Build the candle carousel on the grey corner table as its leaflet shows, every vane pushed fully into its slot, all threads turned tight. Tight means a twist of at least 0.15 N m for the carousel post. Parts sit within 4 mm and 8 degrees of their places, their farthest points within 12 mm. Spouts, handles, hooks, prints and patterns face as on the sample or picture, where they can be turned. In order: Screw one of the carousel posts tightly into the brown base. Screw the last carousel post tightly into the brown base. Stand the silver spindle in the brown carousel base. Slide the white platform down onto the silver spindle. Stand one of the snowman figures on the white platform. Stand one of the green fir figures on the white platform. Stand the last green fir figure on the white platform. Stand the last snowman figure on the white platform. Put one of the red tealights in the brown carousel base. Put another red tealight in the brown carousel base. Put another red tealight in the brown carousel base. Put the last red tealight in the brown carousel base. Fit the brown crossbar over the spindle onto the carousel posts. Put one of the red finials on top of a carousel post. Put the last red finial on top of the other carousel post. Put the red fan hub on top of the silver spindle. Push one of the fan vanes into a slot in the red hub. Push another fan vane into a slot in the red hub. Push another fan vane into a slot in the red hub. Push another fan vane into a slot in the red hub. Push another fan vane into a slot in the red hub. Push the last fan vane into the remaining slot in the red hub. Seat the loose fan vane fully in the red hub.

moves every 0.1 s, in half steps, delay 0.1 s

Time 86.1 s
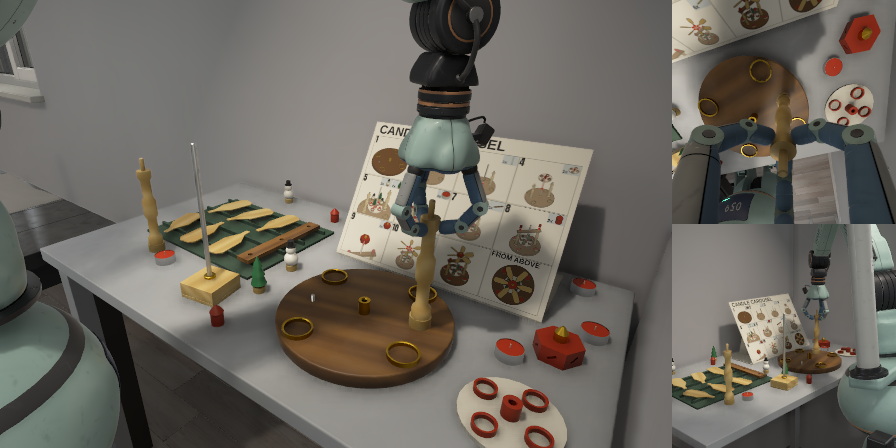C524 R532556377500600501493501400021t500481632i516507632m484509632e466440359

R500500500500610500500
R500498500500610500500t500503498i493499496m506495496
R500498500500604500500t500502499i494500498m504494497
R500500502500564500500i494501498
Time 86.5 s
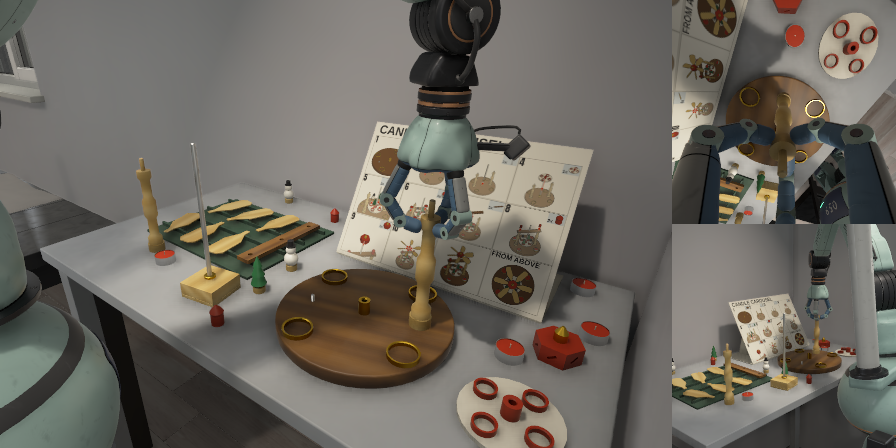C524 R532556377500600501422501437021t500481632i516507632m486512632e466440359

R500500502500522500500t500503498m503492497
Rt500504498i494500497m504491496
R500500500500498500500i493499497
Rm503490496
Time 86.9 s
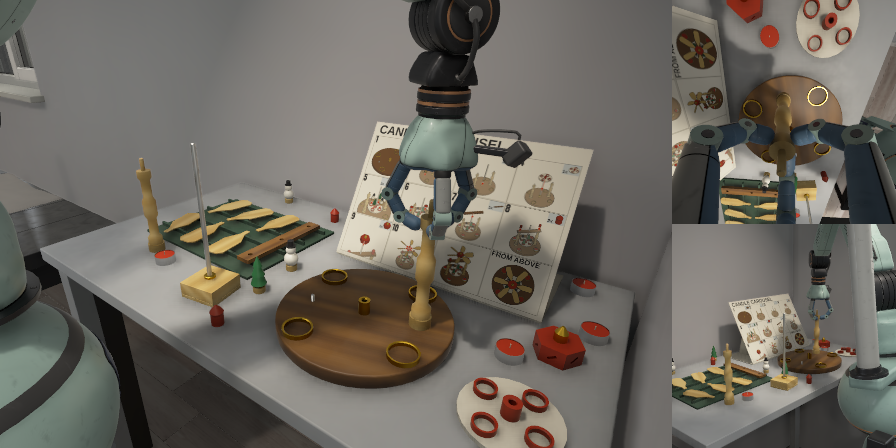C524 R531556377500600501412501453021t500480632i515508632m486512632e466440359

Rt500505497
hold
hold
Rt500503499i497499499m502495498
R502500502500492500500t500501500i499500500m501500500
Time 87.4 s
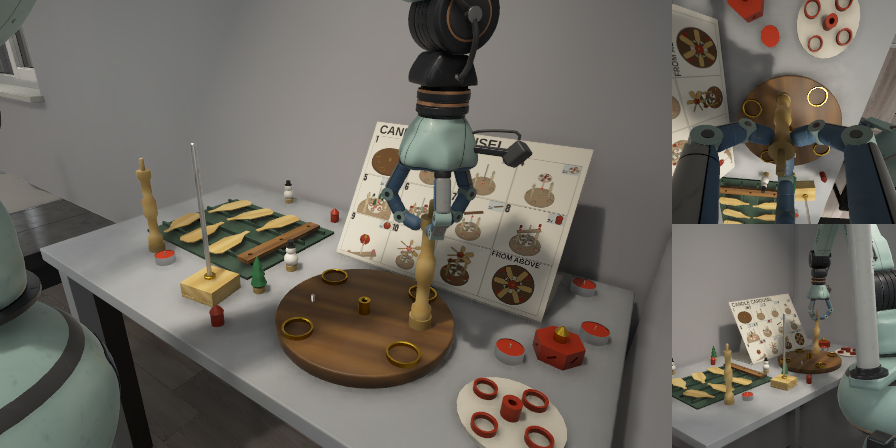C524 R531556377500600501412501452021t500480632i515508632m486511632e466440359

R502500502500452500500t500498500i502501500m499501500
R502502502500408500500t500496500i503502500m497502500
R502502502500388500500t500494500i506503499m494502499
R500500500500390500500t500497500i506503500m494502500
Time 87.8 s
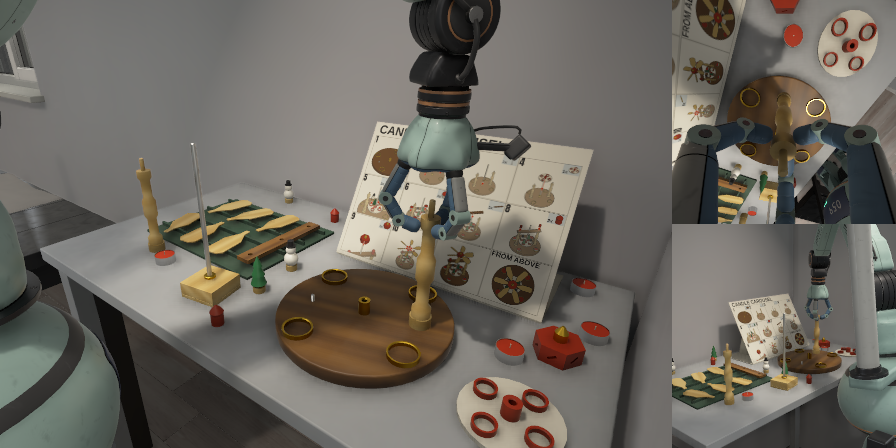C524 R532556377500600501452501412028t500476633i518510632m483513633e467440359

R500500500500432500500i504502500m496500500
R500500500500474500500
hold
hold
